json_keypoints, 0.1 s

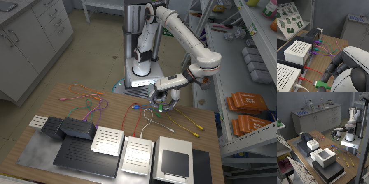R 591 -61 217, 37 -21 -91, -47 -88 1, 2, tips 25 49 155, 26 81 157, 9 64 89, -14 61 80, -31 59 73. Base. Camera 866 -269 810, -54 18 -82, 23 97 5
{"arm": {"points": [546.8, -35.8, 325.4, 596.5, -50.7, 216.6, 586.0, -70.6, 216.8], "thumb": [24.6, 49.0, 154.7], "index": [25.5, 81.3, 157.2], "middle": [9.2, 64.4, 88.9], "ring": [-14.3, 60.8, 79.8], "little": [-30.8, 59.4, 72.5]}, "base": [0.0, 0.0, 0.000]}

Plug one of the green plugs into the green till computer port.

{"arm": {"points": [568.3, 0.1, 300.4, 615.8, -15.8, 190.8, 605.8, -33.4, 190.9], "thumb": [27.5, 71.7, 143.5], "index": [30.6, 59.2, 144.1], "middle": [9.2, 64.4, 88.8], "ring": [-14.8, 60.6, 79.8], "little": [-30.5, 59.1, 72.7]}, "base": [0.2, 0.0, 0.001]}
